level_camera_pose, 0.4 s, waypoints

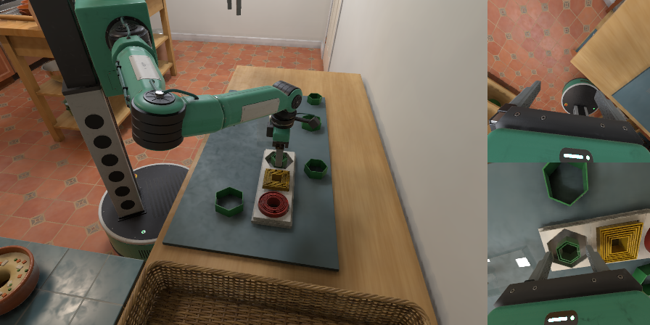R 115 593 712, 1 100 0, -16 0 -99, 68. L -48 368 1557, 0 100 0, 39 0 -92, 110. Base. Camera 1448, 0 66 75, 100 0 0
R529648428501600500484500401068 L488592639500600500539500408110 B500500500

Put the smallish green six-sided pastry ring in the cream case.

R529646428500600500484500401068
